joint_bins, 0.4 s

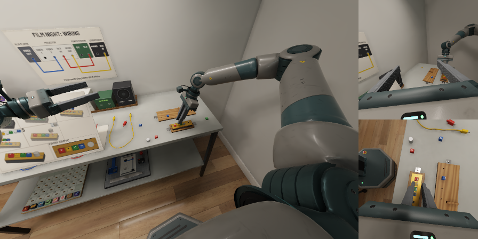R joints 109 55 -123 107 -69 52 -41, 588 -263 53, 6 38 -92, 99 -16 0, 23. L joints 49 37 -26 104 -78 51 -30, 681 100 298, 35 -93 -7, -93 -36 3, 128. Torso joints 618. Camera 130 -37 547, 65 -32 -69, -44 -90 0

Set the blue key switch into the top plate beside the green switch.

106 102 146 74 158 130 95 46 128 128 128 128 128 128 128 255 129
